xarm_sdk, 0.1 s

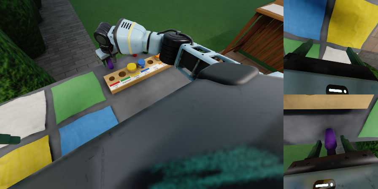R 698 -105 850, 30 8 -95, -22 97 1, 62. L 379 331 984, 0 0 -100, 1 100 0, 110. Base. Head -31 61. Camera 173 -34 1286, 42 -25 -87, -52 -85 0
right.set_servo_cartesian([697.8, -104.7, 850.2, 179.4, 18.2, -167.3])
right.set_gripper_position(483)
left.set_servo_cartesian([379.3, 331.0, 983.9, 180.0, 0.3, 179.7])
left.set_gripper_position(850)
base.move(0.0, 0.0, 0.0)
head.move(-31.3, 60.8)

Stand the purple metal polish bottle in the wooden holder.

right.set_servo_cartesian([698.6, -105.2, 849.2, 179.4, 18.2, -167.3])
left.set_servo_cartesian([379.3, 330.9, 983.9, 180.0, 0.3, 179.7])
base.move(-0.1, 0.0, 0.0)
